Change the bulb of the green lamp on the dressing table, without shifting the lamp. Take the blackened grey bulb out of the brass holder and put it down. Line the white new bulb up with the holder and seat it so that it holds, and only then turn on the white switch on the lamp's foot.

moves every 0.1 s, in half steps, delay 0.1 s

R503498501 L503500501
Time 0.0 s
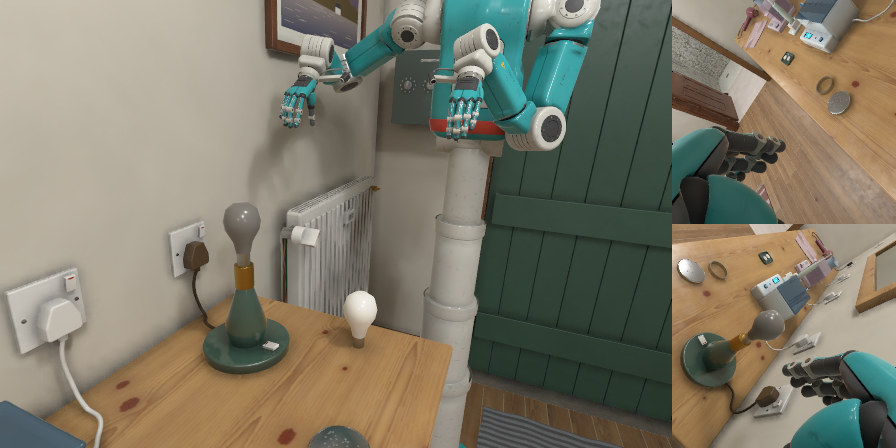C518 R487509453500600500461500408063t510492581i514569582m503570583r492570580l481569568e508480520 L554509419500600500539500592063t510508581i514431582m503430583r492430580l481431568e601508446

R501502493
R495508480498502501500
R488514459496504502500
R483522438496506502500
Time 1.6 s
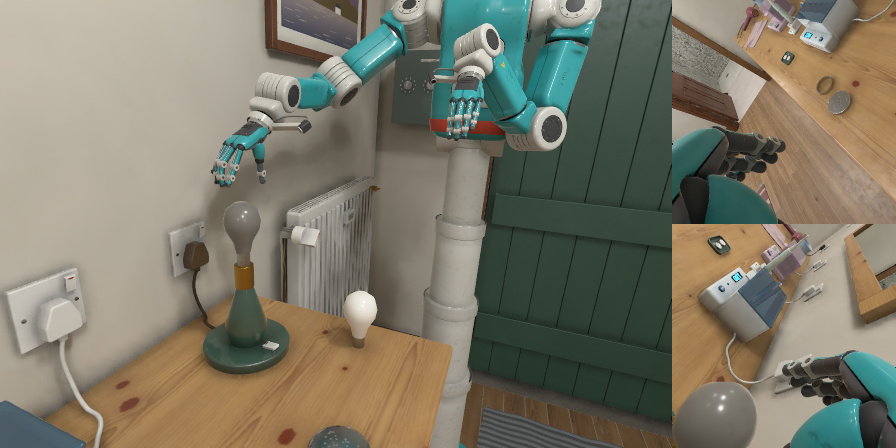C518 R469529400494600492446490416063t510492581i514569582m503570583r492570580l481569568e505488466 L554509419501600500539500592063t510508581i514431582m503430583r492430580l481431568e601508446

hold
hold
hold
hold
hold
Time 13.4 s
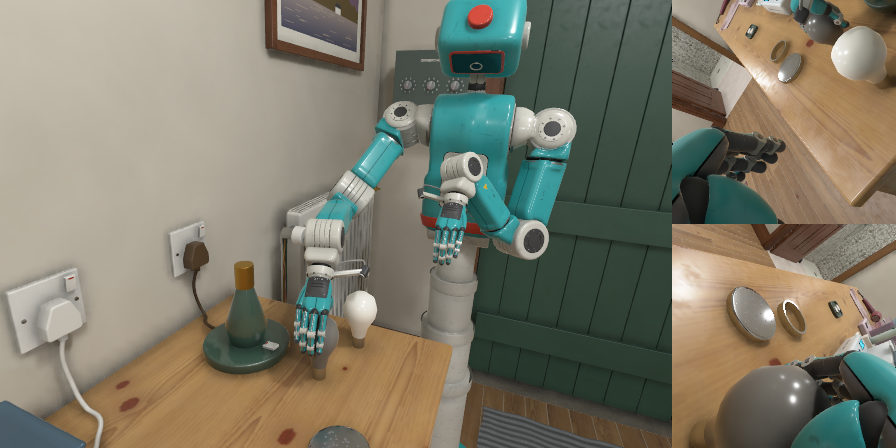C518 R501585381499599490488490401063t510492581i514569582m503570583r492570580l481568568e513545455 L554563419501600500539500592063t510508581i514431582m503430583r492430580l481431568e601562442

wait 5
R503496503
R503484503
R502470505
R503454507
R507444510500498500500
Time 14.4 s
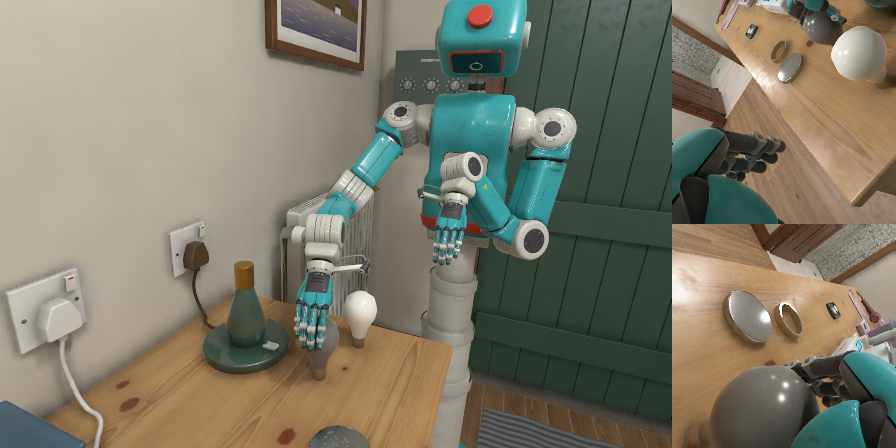C518 R501581382499599490488490401063t510492581i514569582m503570583r492570580l481568568e511545456 L554563419501600500539500592063t510508581i514431582m503430583r492430580l481431568e601562442

R518440525500492500500
R530446541500484500500
R544468559500476500500
R556490569500470500500e477506556
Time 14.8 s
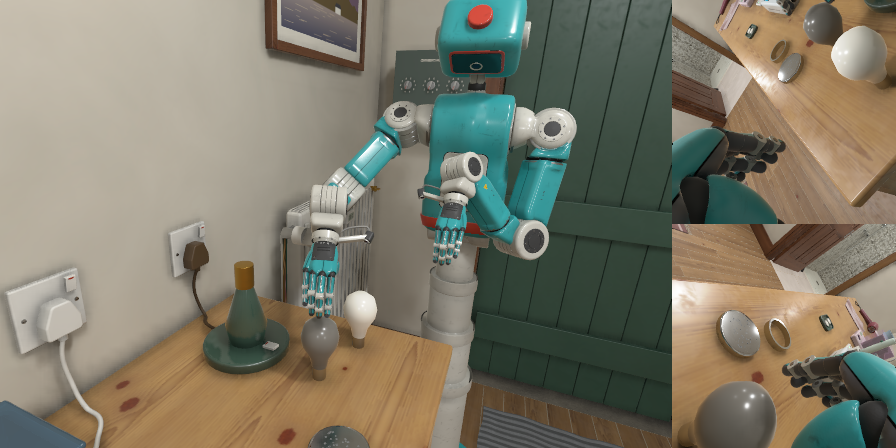C518 R505570388499599489497489401063t510492581i514569582m503570583r492570580l481568568e507545464 L554563419501600500539500592063t510508581i514431582m503430583r492430580l481431568e601562442

R556500569502468499500e479504556
R550500563502470499500
R539500546500478500500
R527500530500486500500
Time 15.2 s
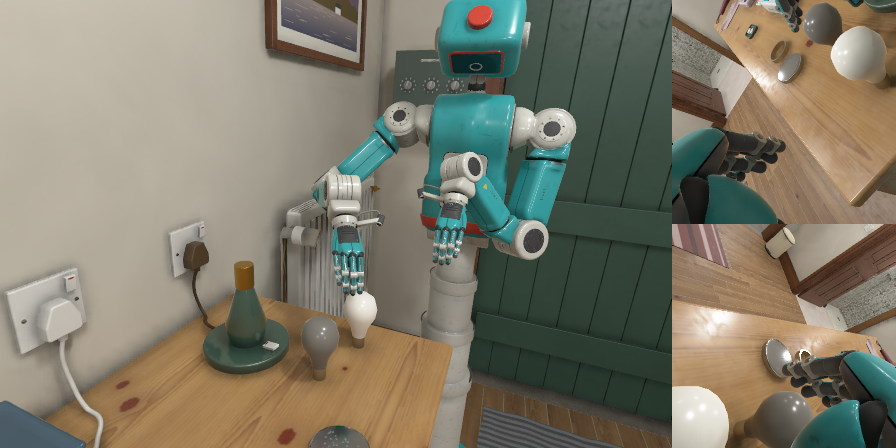C518 R515569402502599490518490402063t510492581i514569582m503570583r492570580l481568568e503546475 L554563419501600500539500592063t510508581i514431582m503430583r492430580l481431568e601562442

R513500514
hold
R503498501
hold
hold
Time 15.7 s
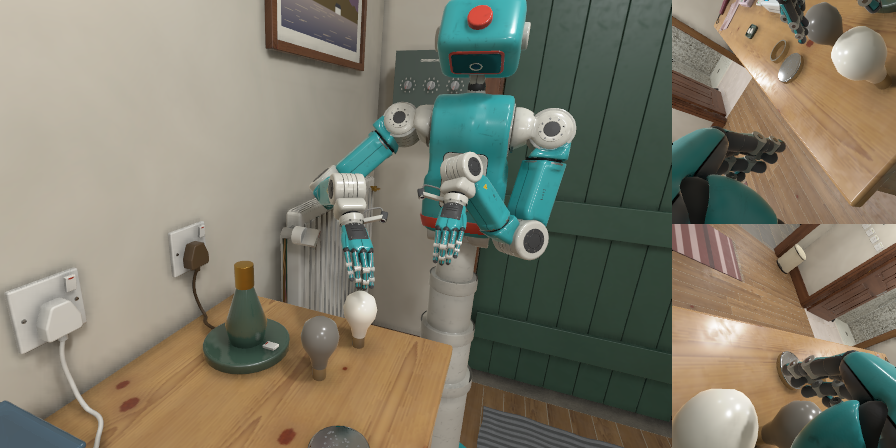C518 R517570404502600490522490403063t510492581i514569582m503570583r492570580l481568568e503546476 L554563419501600500539500592063t510508581i514431582m503430583r492430580l481431568e601562442

hold
hold
R500500500
hold
R503498501
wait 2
R503510501
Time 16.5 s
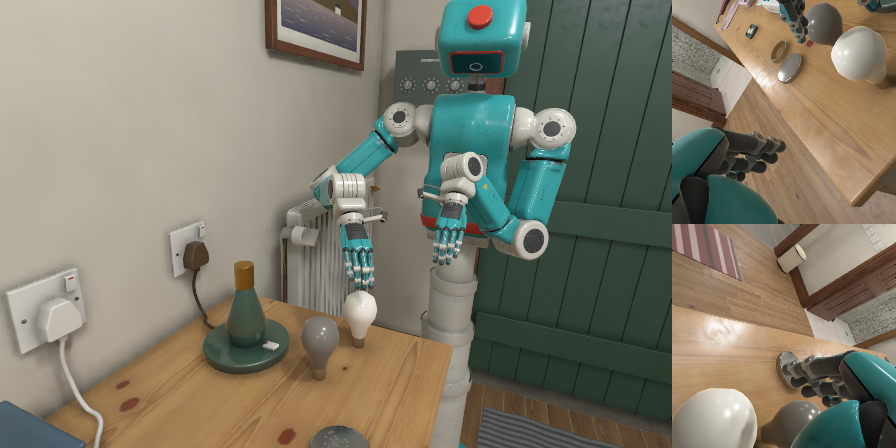C518 R517570404502600490522490403063t510492581i514569582m503570583r492570580l481568568e503546476 L554563419501600500539500592063t510508581i514431582m503430583r492430580l481431568e601562442

R503524503
R503536503
R503540501
R504538498
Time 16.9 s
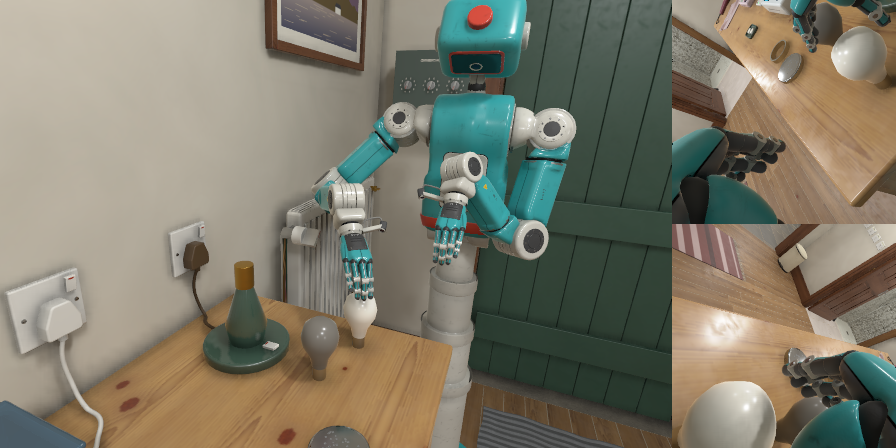C518 R517577404502600490522490403063t510492581i514569582m503570583r492570580l481568568e504548477 L554563419501600500539500592063t510508581i514431582m503430583r492430580l481431568e601562442

R504536498
R504530498
R504524498
hold
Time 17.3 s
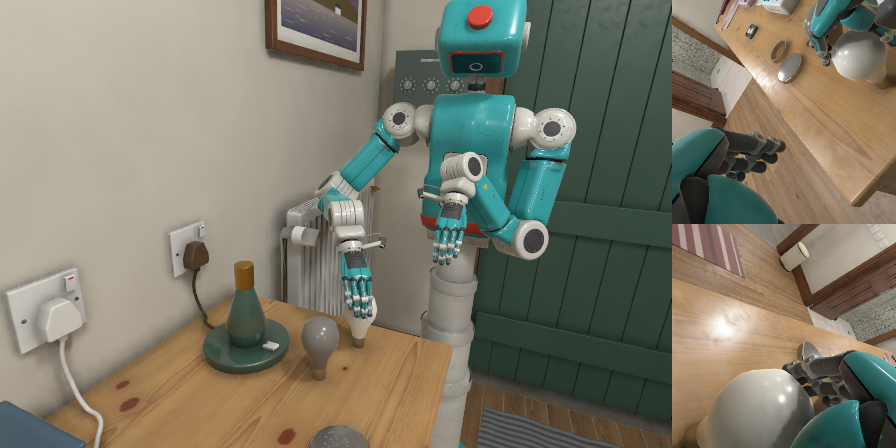C518 R517584403502600490522490403063t510492581i514569582m503570583r492570580l481568568e506550477 L554563419501600500539500592063t510508581i514431582m503430583r492430580l481431568e601562442

R503502501
hold
Rt500509501i500495501m500495500r500495500l500496502
hold
Rt500508501i500495500m500495500r500496500l500496502
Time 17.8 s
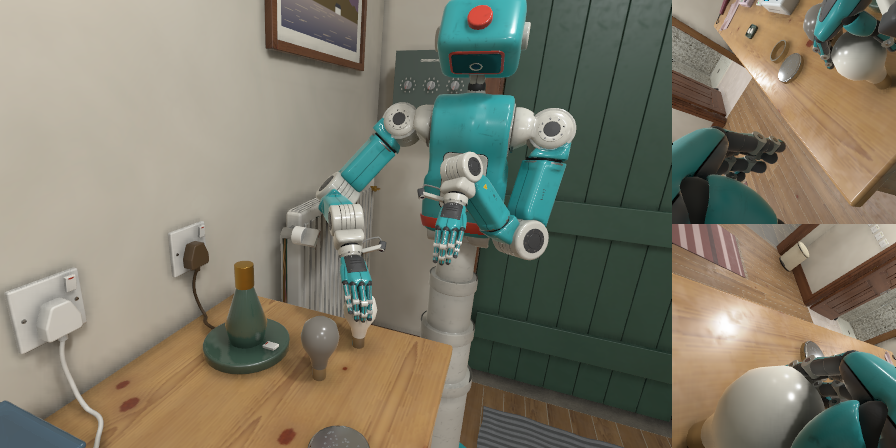C518 R517584403502600490522490403058t510498582i514565583m503566583r492566580l482564570e507550477 L554563419501600500539500592063t510508581i514431582m503430583r492430580l481431568e601562442

Rt500501500i500501500m500495500r500495500l500495502
Rm500498500l500495502
Rt500513500i499494501m500497500r500496500l500499500
Rt501526498i499487501m500495500
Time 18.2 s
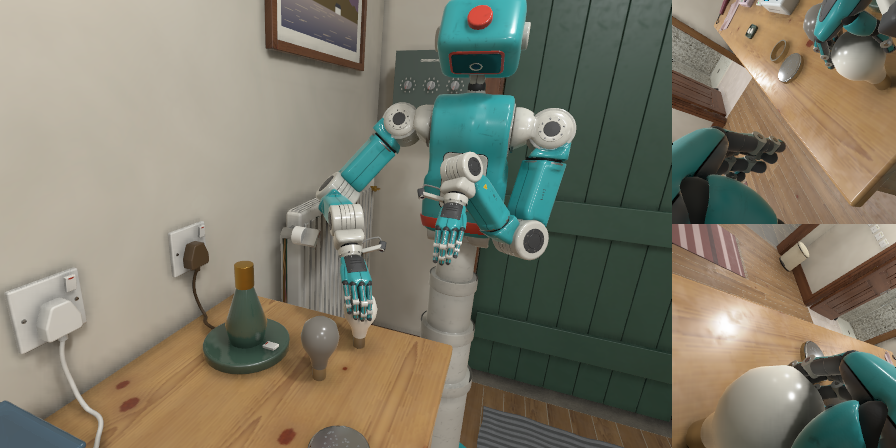C518 R517584403502600490522490403056t510499582i514565583m503565583r492561580l482559572e507550477 L554563419501600500539500592063t510508581i514431582m503430583r492430580l481431568e601562442

Rt502534495i499483501m500492500
Rt502532495m500491500r500496500
Rt501531494i500483500m500489500r500495500l500501500
Ri500482500
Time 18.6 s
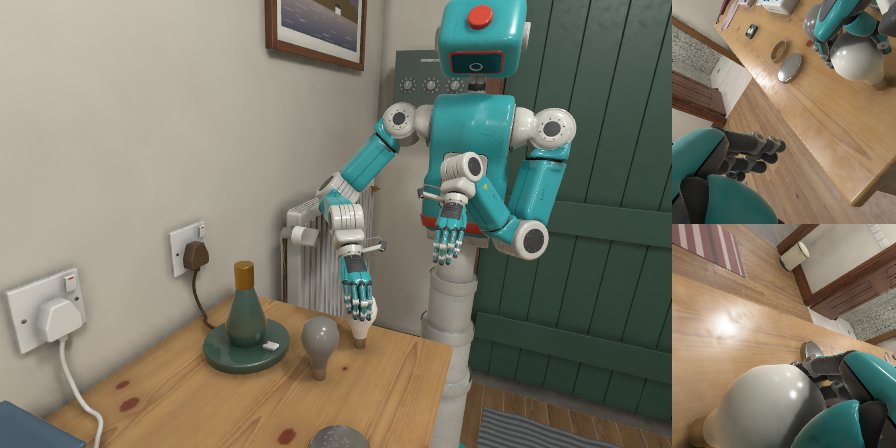C518 R517584403502600490522490403053t511502582i514565583m502565583r491561580l482559572e507550477 L554563419501600500539500592063t510508581i514431582m503430583r492430580l481431568e601562442

Rr501495500
hold
R503492501
R501476502
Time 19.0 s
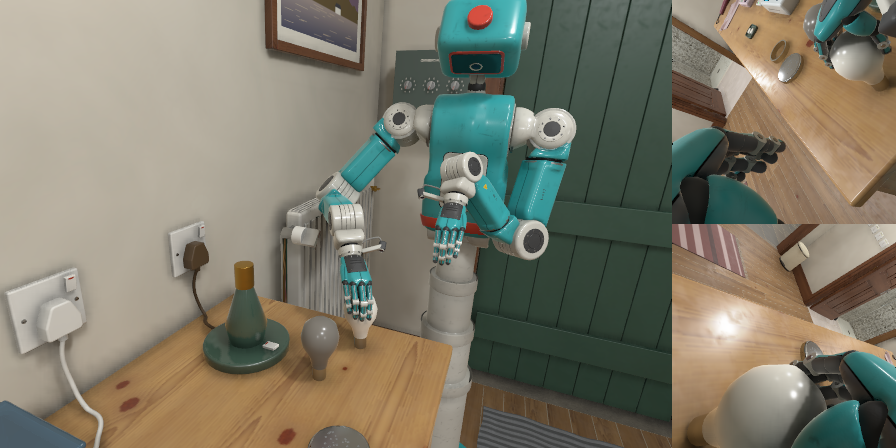C518 R517584403502600490522490403053t510502582i514564583m502565583r492561580l482560572e506550477 L554563419501600500539500592063t510508581i514431582m503430583r492430580l481431568e601562442

R498454501
R492432501500504500500
R485416500500510500500
R473408499500516500500
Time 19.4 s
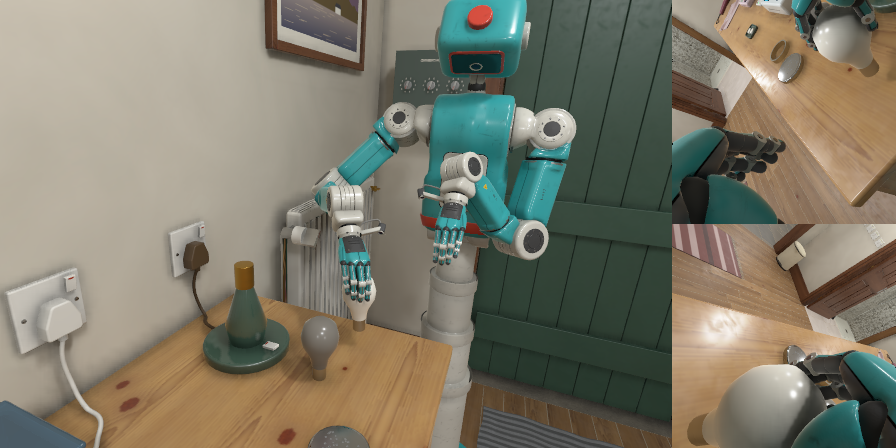C518 R515570403502599490519490402053t510502582i514564583m502565583r492561580l482560572e503546476 L554563419501600500539500592063t510508581i514431582m503430583r492430580l481431568e601562442

R464406499500522500500
R459408497500524500500
R452416496500526500500
R441426496501530502500
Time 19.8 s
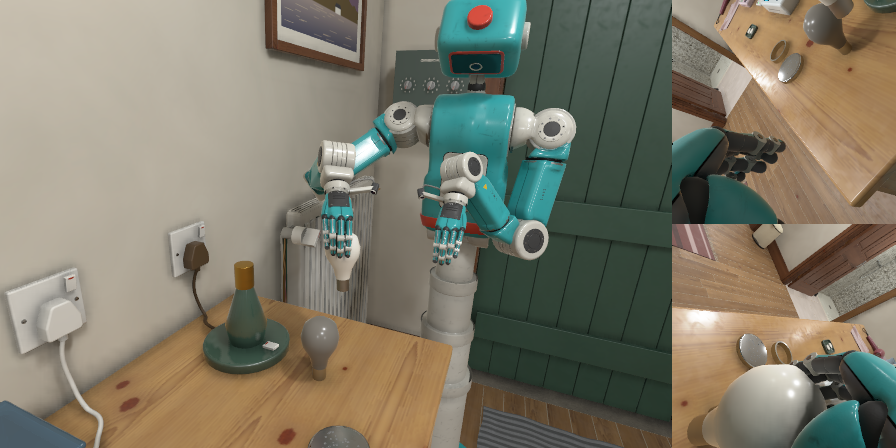C518 R506551402500600490502490400053t510502582i514564583m502565583r492561580l482560572e498539472 L554563419501600500539500592063t510508581i514431582m503430583r492430580l481431568e601562442

R433438497501532502500
R428452497501534502500
R426466496502536504500t500531494m501489499
R424476497502536504500
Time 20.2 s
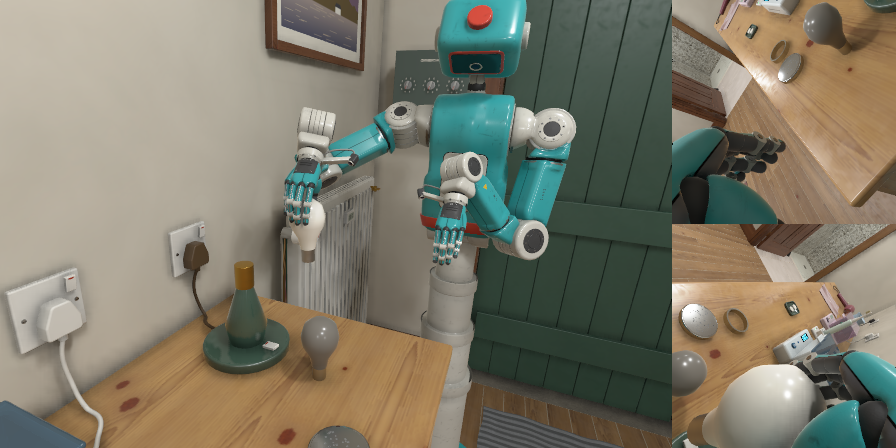C518 R490541401497600492477491403053t510502582i514564583m502565583r492561580l482560572e496532468 L554563419501600500539500592063t510508581i514431582m503430583r492430580l481431568e601562442

R424480497502536504500
R424482497502536504500
R433490497500532504500
R448504497500524504500
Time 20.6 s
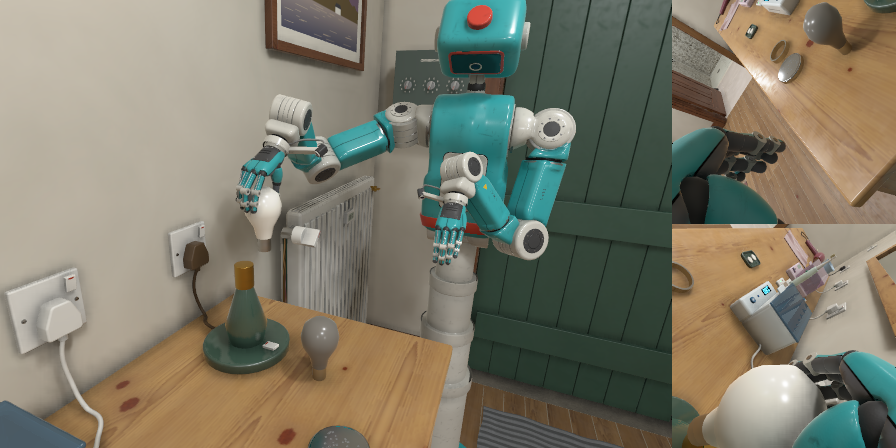C518 R473538400493600494453491412053t510502582i515564583m503565582r492561580l482560572e495528465 L554563419501600500539500592063t510508581i514431582m503430583r492430580l481431568e601562442

R467516500501516502500
R486524502
R498520501
R503508501
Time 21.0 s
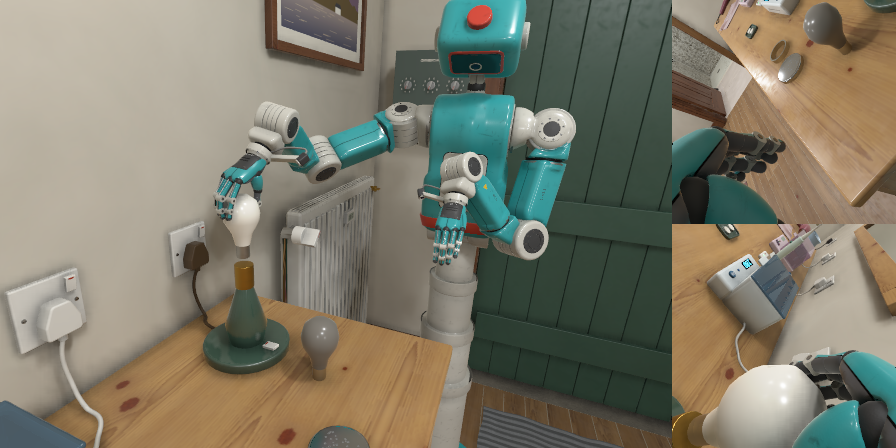C518 R468542400492600495447491416053t510502582i515564583m503565582r492561580l482560572e495529464 L554563419501600500539500592063t510508581i514431582m503430583r492430580l481431568e601562442

hold
hold
R503504503t501534492i499481500m501488499r500494500
R503510503t502537491i498479500m501487500
R503512503t502537490
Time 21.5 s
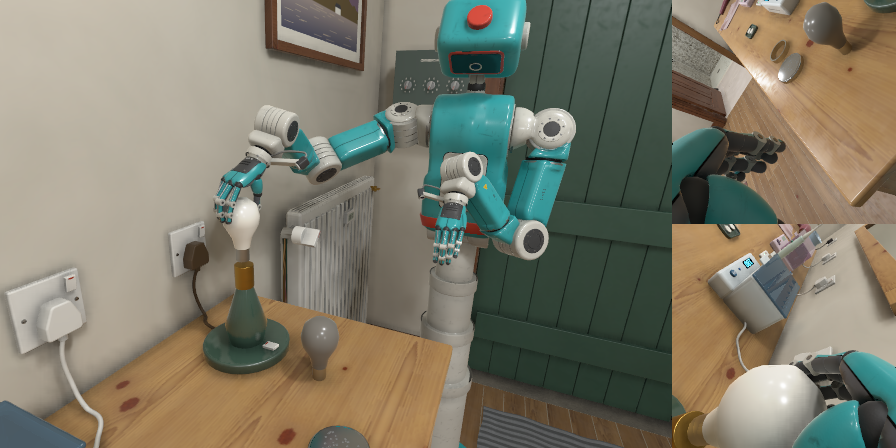C518 R468543400492600495447491416053t510502582i515564583m503565582r491561580l482560572e496529464 L554563419501600500539500592063t510508581i514431582m503430583r492430580l481431568e601562442

R505512502m500487499
R503514503i499478500r501493500
R501520502
R501524502
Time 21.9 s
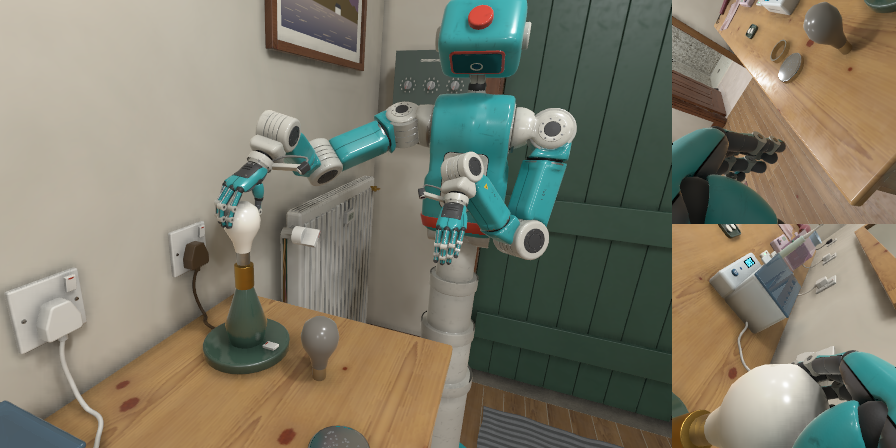C518 R468544400491599494447490416052t510503582i514565583m503565582r491561580l482560572e496530465 L555563419500600500539500592063t510508581i514431582m503430583r492430580l481431568e601562442

R501524502
R501518502
Rt503537490m500489500r501495500
hold
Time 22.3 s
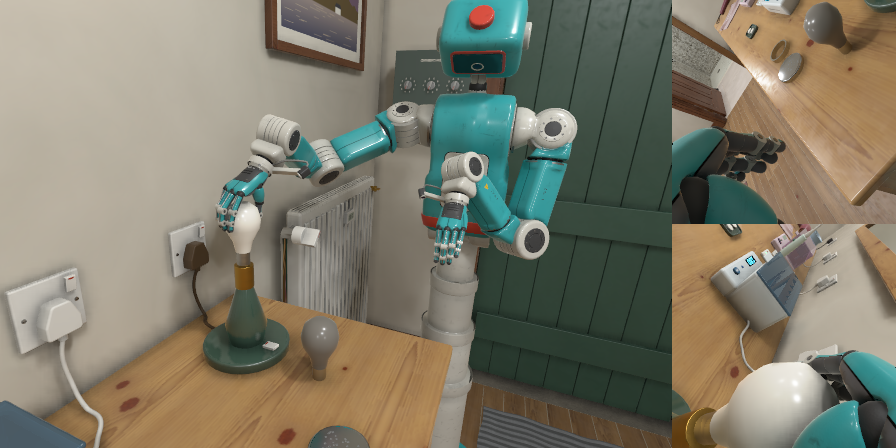C518 R469546400491599494447490416051t510503582i514563583m502564582r491560580l482560572e496531465 L555563419500600500539500592063t510508581i514431582m503430583r492430580l481431568e601562442

hold
R499508503
R499502503
R501498502
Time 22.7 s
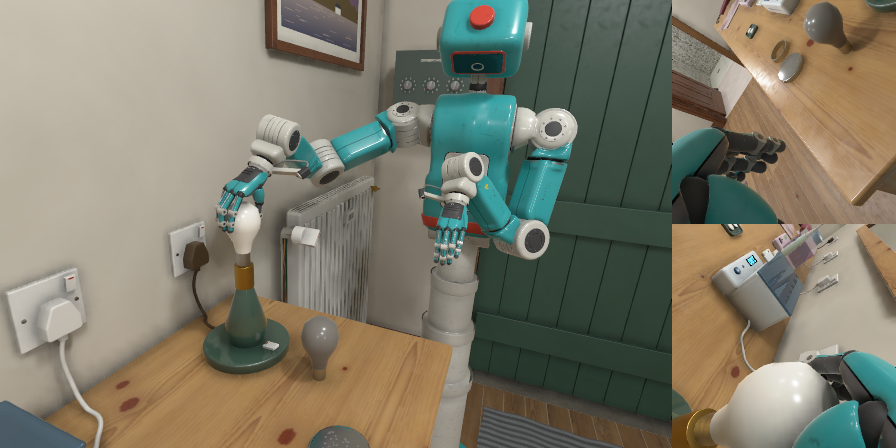C518 R468546399492600495447491416051t510503582i514563583m502564582r491560580l482560572e496530464 L555563418500600500539500592063t510508581i514431582m503430583r492430580l481431568e601562442

R502494504
R502494504498502501500
R502494504
hold
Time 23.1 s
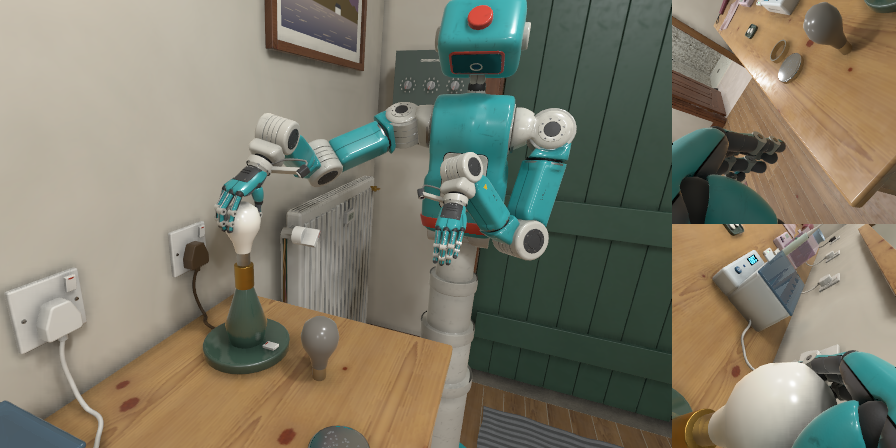C518 R468546399492600495446492416051t510502582i515563583m502563583r491560580l482560572e496530464 L554563418501600500539500592063t510508581i514431582m503430583r492430580l481431568e601562442

hold
R502496505
R502498505t501529495i499485501m500492500r501496500
Rt500510500i500495501m500497500r500499500
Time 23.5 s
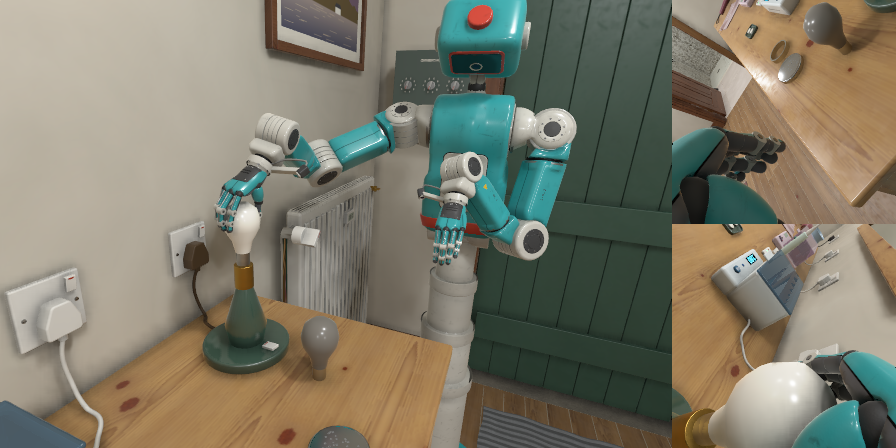C518 R468546399492600495446492416051t511502582i515564583m502564583r491561580l482560572e496530465 L555563419501600500539500592063t510508581i514431582m503430583r492430580l481431568e601562442

Rt500499500i500501500m500501500r500501500l500501500
Rt500497500i500503500m500503500r500503500l500503499
R503498503t500495499i499504500m500505500r500505500l500505498
Rt500487498i499503500m500505500r500509500l500507497
Rt499491499i498500500m500503500r500506500l500506497
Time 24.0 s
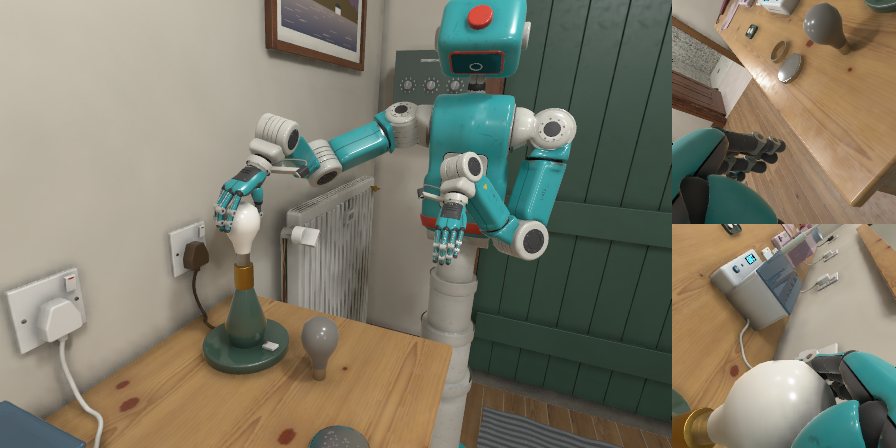C518 R468546399492600495446491416062t511497582i516571581m502568583r491565580l482564570e496530465 L554563419501600500539500592063t510508581i514431582m503430583r492430580l481431568e601562442

Rt499496500
R504496505i498496501
R505484506t500502501i498496501
R507468506i498496501
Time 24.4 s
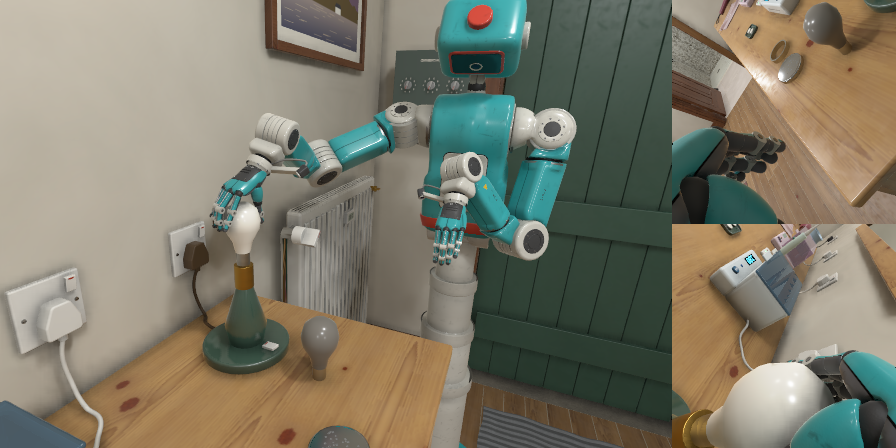C518 R468545399492600495446491416063t510491581i514571581m502570583r491570580l482568568e496530465 L554563419501600500539500592063t510508581i514431582m503430583r492430580l481431568e601562442

R509450505
R510438507
R509444505i501502499
R507460501i501504499
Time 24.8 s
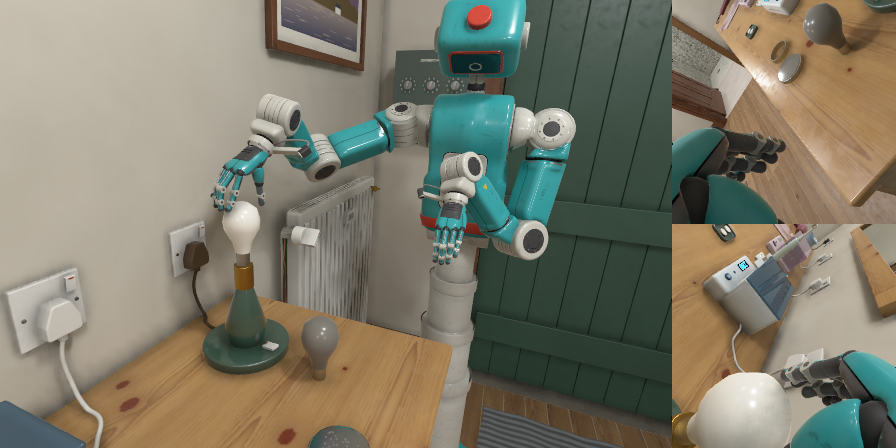C518 R469535400492600495446491416063t510492581i512565583m502570583r491570580l482568568e495525463 L555563419501600500539500592063t510508581i514431582m503430583r492430580l481431568e601562442

R505478502i501504499
hold
hold
hold
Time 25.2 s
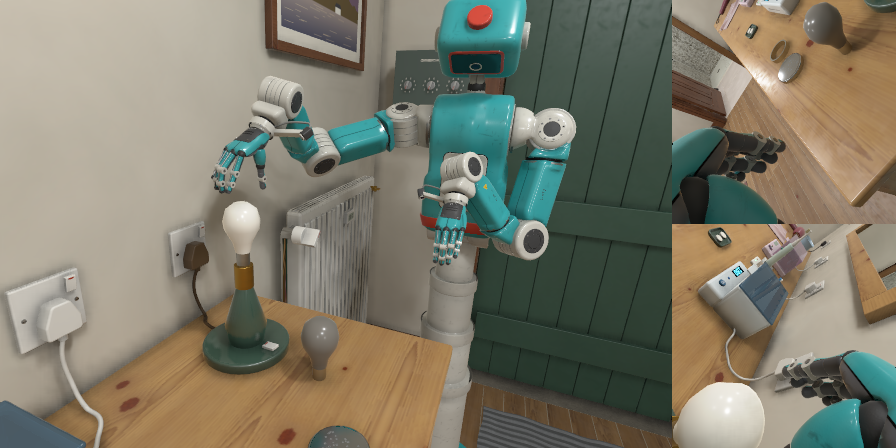C518 R469531401492600495446491416063t510492581i514569582m502570583r491570580l482568568e495524462 L554563419501600500539500592063t510508581i514431582m503430583r492430580l481431568e601562442

hold
Ri500501500
Rt511507502i501504498m500502500r501501500
Rt530524498i502513493m500510498r500505498l499501499
Rt538544487i503519489m500518494r499509497l497504497
Rt525556474i503521484m501523489r497519489l495508494
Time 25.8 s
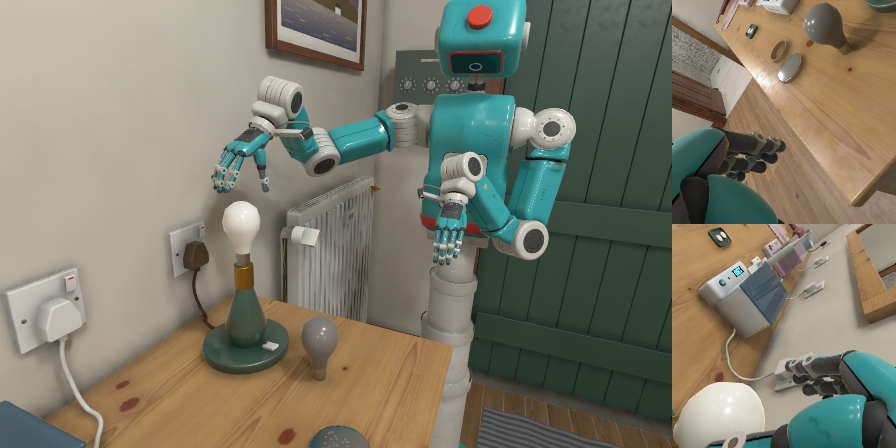C518 R469531400492600495446491416056t540514580i515580577m502581581r491575579l481569568e495524462 L554563419501600500539500592063t510508581i514431582m503430583r492430580l481431568e601562442

Rt499553470i502513489m501519488r497518489l493512489
Rt487534480
Rt488515491i501503496r499506494l497505495
Rt493503500i498498502m500496504r500502497
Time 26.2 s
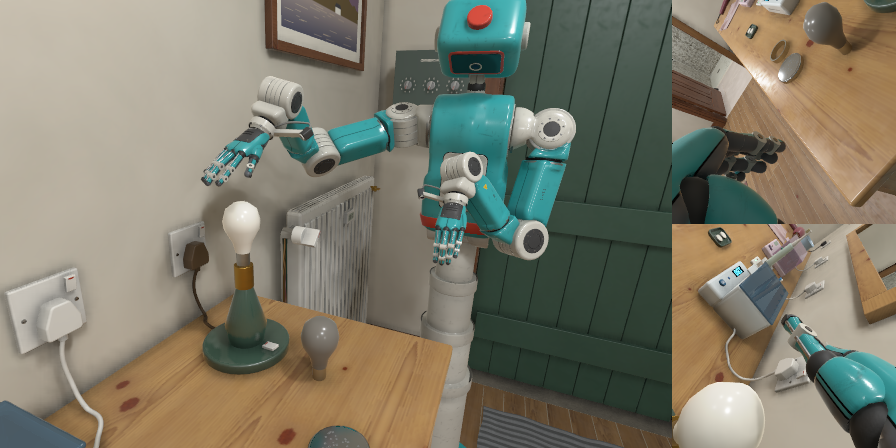C518 R469531400492600495446491416019t541566550i517591569m503599569r488593567l475579559e495524462 L554563419501600500539500592063t510508581i514431582m503430583r492430580l481431568e601562442

Rt496493505i494479513m499470514r501487508l500496503
Rt493483508i494456516m500440502r503452510l503473511
Rt487474505i497452510m501441479r504437487l509451498
Rt479470497i500463501m501464469r504452470l510455478
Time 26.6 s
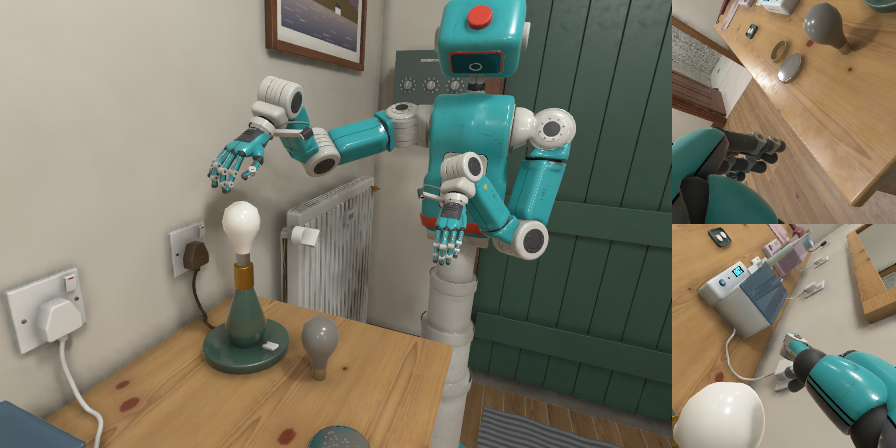C518 R469531400492600495446491416000t531551558i511551585m503540572r492545575l482550568e495524462 L554563419501600500539500592063t510508581i514431582m503430583r492430580l481431568e601562442

Rr502481470l503475471
Rt491488497i500493498l503494484
Rt496497499i500496499m500499496r500500495l502500496
R504500500t499499499r500500498l501501498
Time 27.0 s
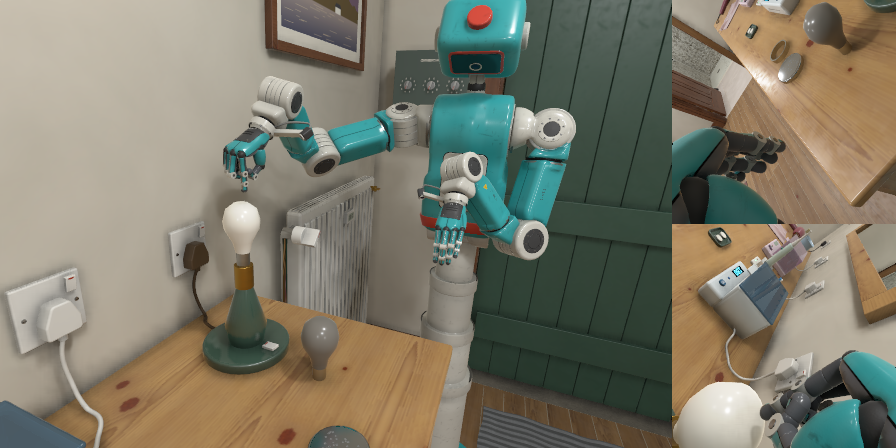C518 R469531400492600495446491416000t515530554i511532582m504529551r493526545l485525542e495524462 L554563419501600500539500592063t510508581i514431582m503430583r492430580l481431568e601562442

R517506494499500503500t499499499
R532516488497502508500
R550534480496506515500l500500499
R561552475496508520500
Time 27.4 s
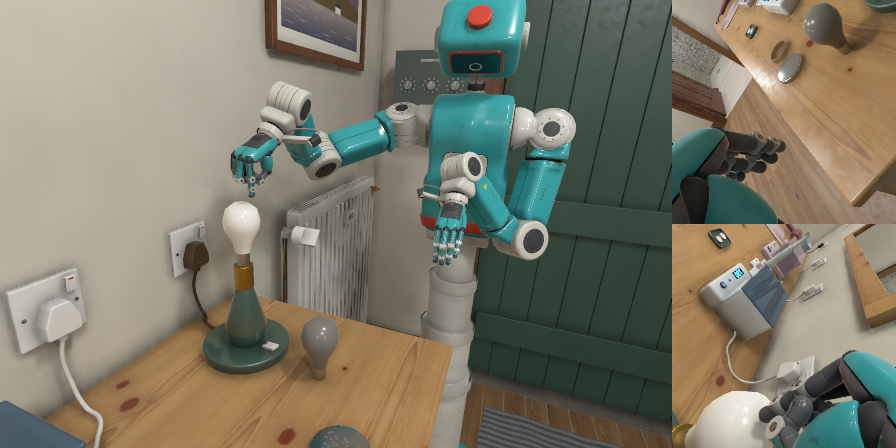C518 R475535398486599493445487418000t514529553i511532582m504529550r493526544l485526540e496528462 L554563419501600500539500592063t510508581i514431582m503430583r492430580l481431568e601562442

R559572475496510520500
R549588478497510521500
R531598486498510521500
R515602493498510521500
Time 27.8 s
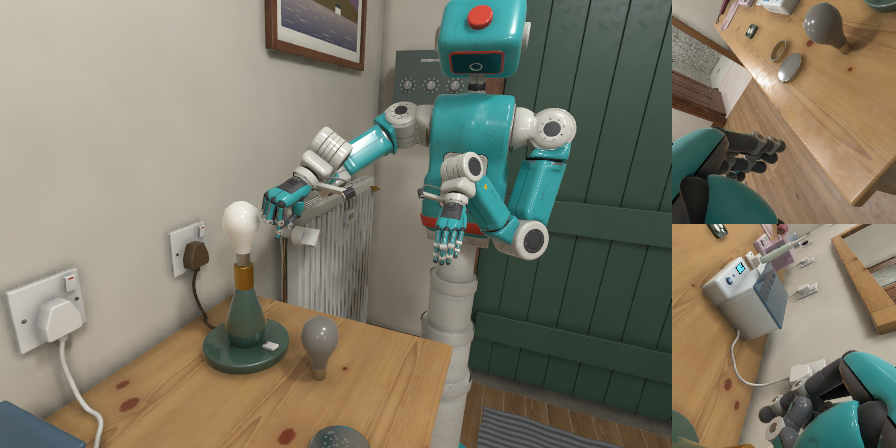C518 R484553393470595493442476422000t514529553i511532582m504529550r493526544l485526539e502538461 L555563419501600500539500592063t510508581i514431582m503430583r492430580l481431568e601562442

R501606497499510518500
R497604499499508518500
R496598500499508518500
R498588501500508515500
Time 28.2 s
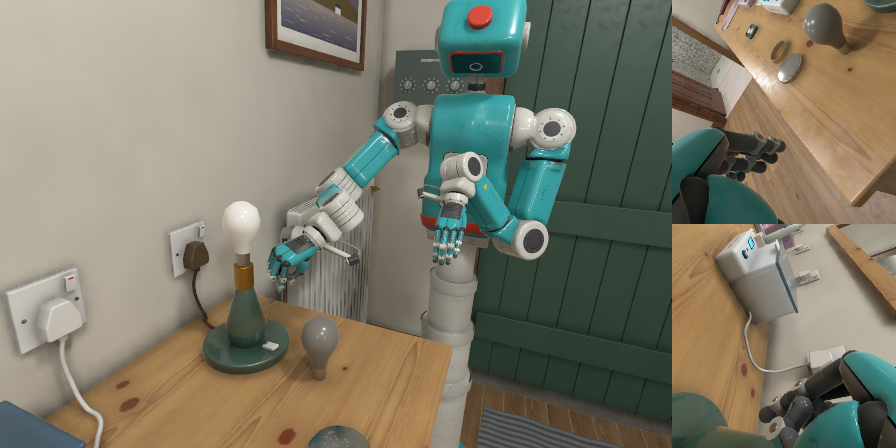C518 R483576392457590495440468426000t514529553i511532582m504529550r493526544l485526539e509547462 L554563419501600500539500592063t510508581i514431582m503430583r492430580l481431568e601562442

R498566501500504511500
R501542502499502507500
R501518502
R501504502
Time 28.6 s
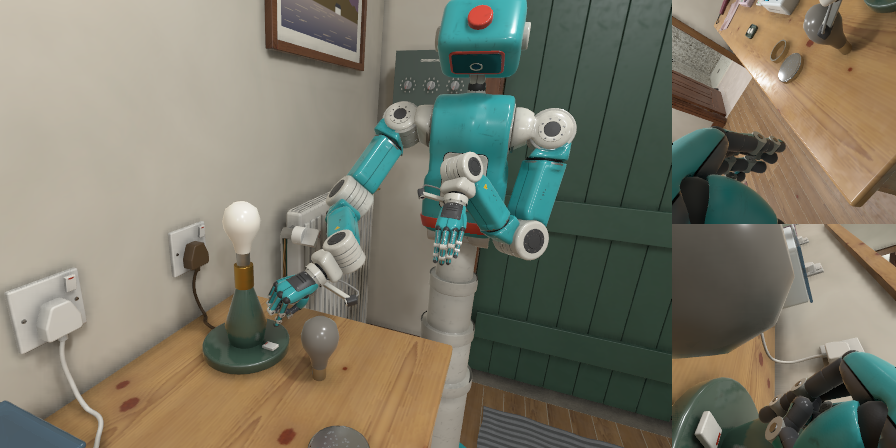C518 R482586392452588496441464428000t514529553i511532582m504529550r493526544l485526539e513549459 L555563419501600500539500592063t510508581i514431582m503430583r492430580l481431568e601562442

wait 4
R503496503
hold
hold
hold
R499508503
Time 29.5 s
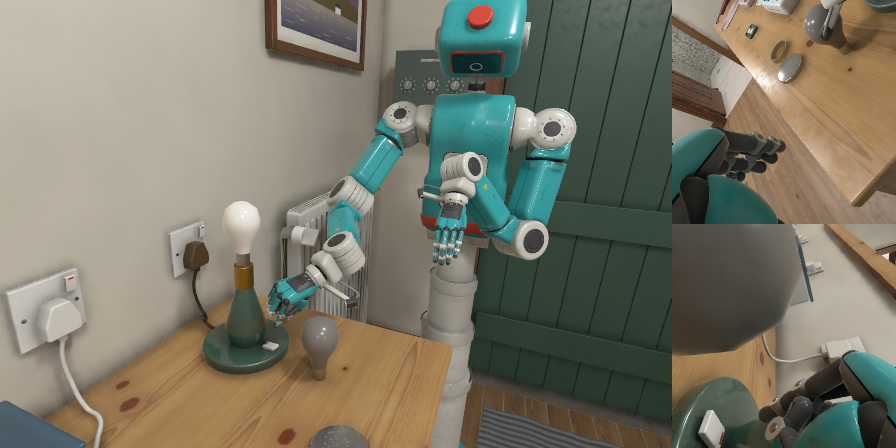C518 R482586392452588496441464428000t514529553i511532582m504529550r493526544l485526539e513549459 L554563419501600500539500592063t510508581i514431582m503430583r492430580l481431568e601562442

R496518502
R497524503
R499526503
R499522503
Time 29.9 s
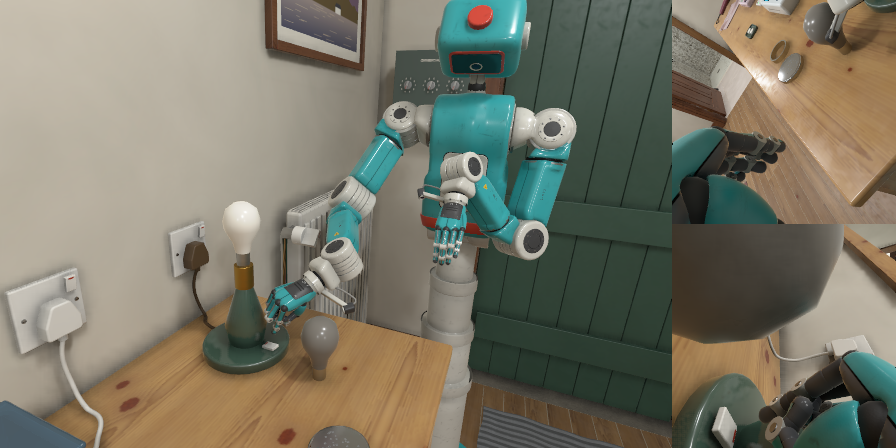C518 R481591392452588496441464428000t514529553i511532582m504529550r493526544l485526539e515549458 L554563419501600500539500592063t510508581i514431582m503430583r492430580l481431568e601562442

R501518502
R503514503
R503512503
R503506503
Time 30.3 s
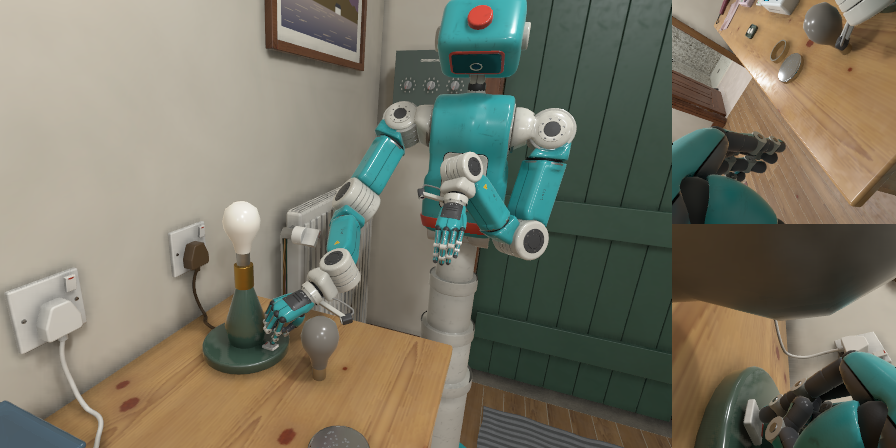C518 R481595392452588495441464428000t514529553i511532582m504529550r493526544l485526539e517549456 L554563419501600500539500592063t510508581i514431582m503430583r492430580l481431568e601562442

hold
hold
hold
R501486502
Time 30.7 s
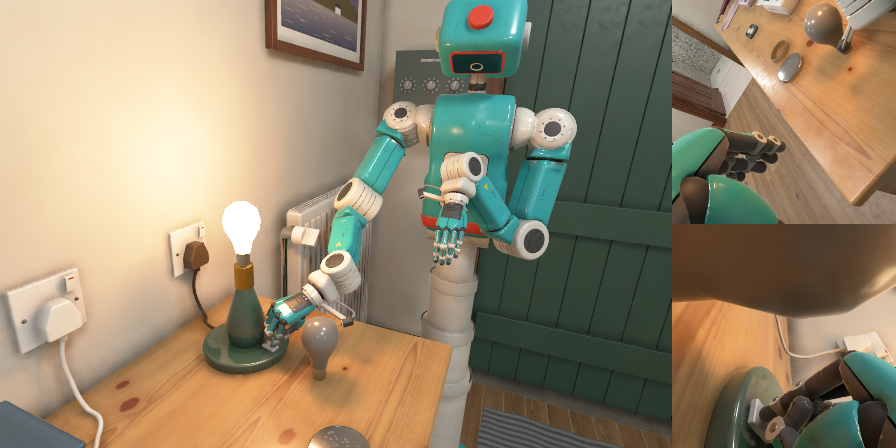C518 R481595392452588495441464428000t514529553i511532582m504529550r493526544l485526539e517549455 L555563419500600500539500592063t510508581i514431582m503430583r492430580l481431568e601562442

R503470503e483494510
R513452505
R530440508
R551434512
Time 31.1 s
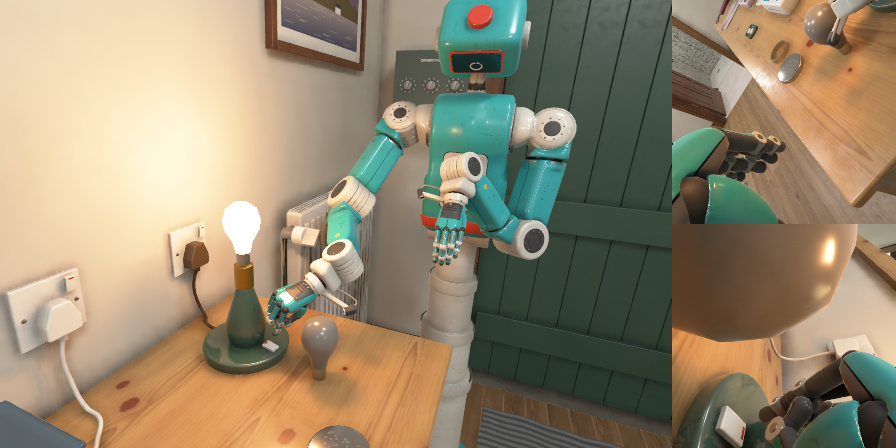C518 R484587392452588495441464428000t514529553i511532582m504529550r493526544l485526539e513549460 L554563419501600500539500592063t510508581i514431582m503430583r492430580l481431568e601562442

R567432511
R571436512
R564442510
R548458509
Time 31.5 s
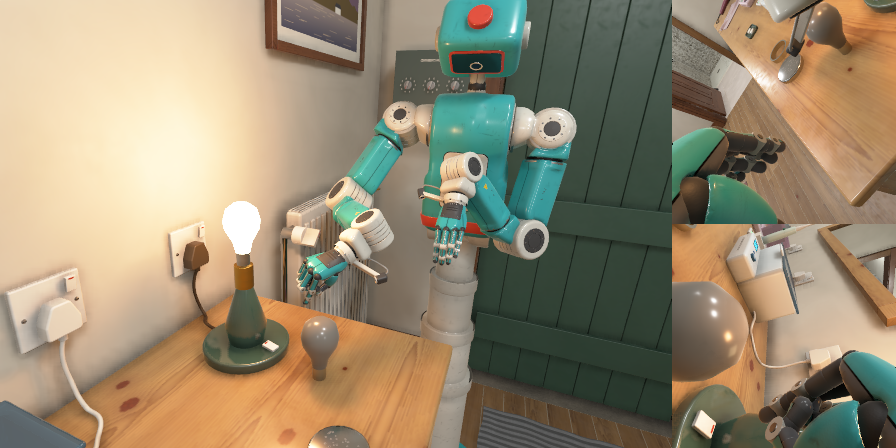C518 R497573395452588495441464428000t514529553i511532582m504529550r493526544l485526539e513550462 L555563419501600500539500592063t510508581i514431582m503430583r492430580l481431568e601562442

R531472506
R517486503
hold
hold
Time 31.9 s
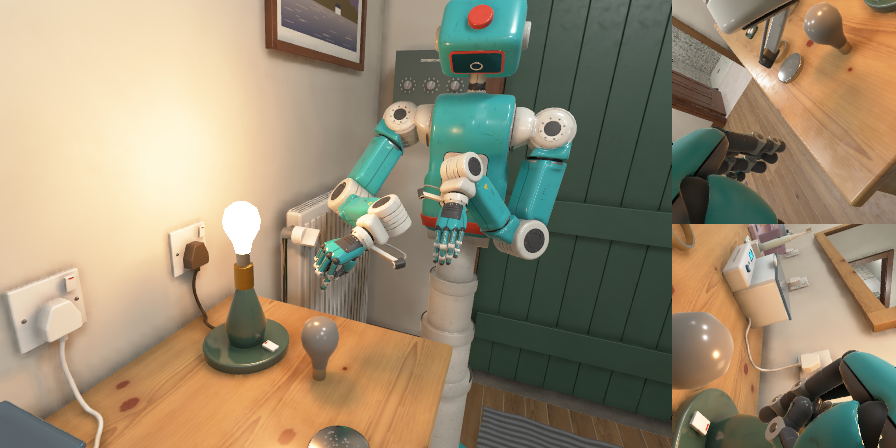C518 R501570395452588496441464428000t514529553i511532582m504529550r493526544l485526539e514551462 L554563419501600500539500592063t510508581i514431582m503430583r492430580l481431568e601562442

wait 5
Rt500500502i500502501
Rt499499512i499511503m500501507r500500503l500499501
Rt498488525i500522503m499508521r499501517l501498510
Rt497473526i501529500m499527530r498519533l499507525
Rt497466515i502525498m499535524r499537532l496529530
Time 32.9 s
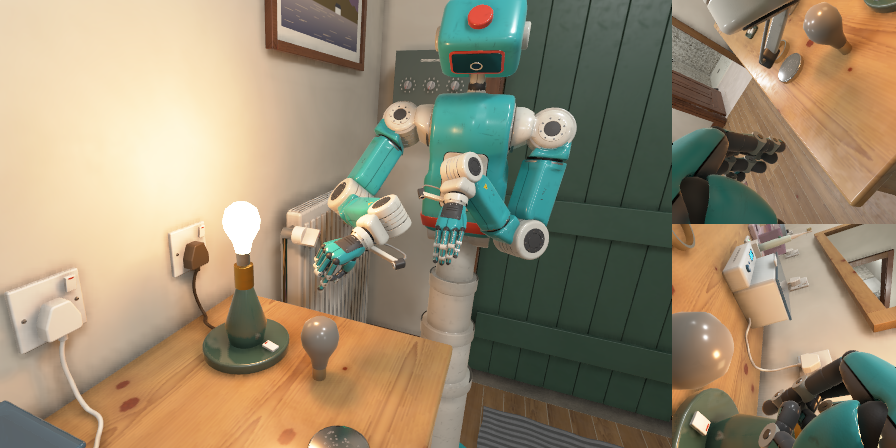C518 R501570395452588496441464428006t512523572i511547585m503532565r493525556l486524546e514551462 L555563419501600500539500592063t510508581i514431582m503430583r492430580l481431568e601562442

Rt498477505i503515498m500528511r499537517l495541518
Rt499488499i502511497m500515501r500526503l497534502
Rt500495499m500509500r500512499l500514497
Rm500505500r500506499l501506497
